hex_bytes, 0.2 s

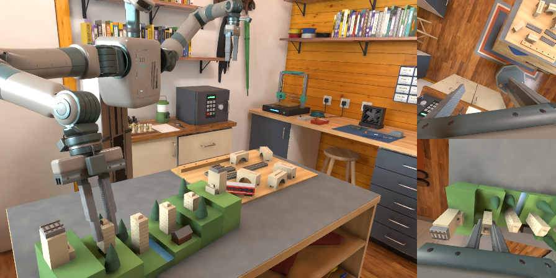R -198 365 514, 25 94 -25, 71 0 70, 23. L 123 36 1611, 0 100 0, -35 0 -94, 128. Base. Camera 470, 1 29 96, 100 -4 0

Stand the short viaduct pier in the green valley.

80D80282980D7FB81BFF6800800800800800800000800800800
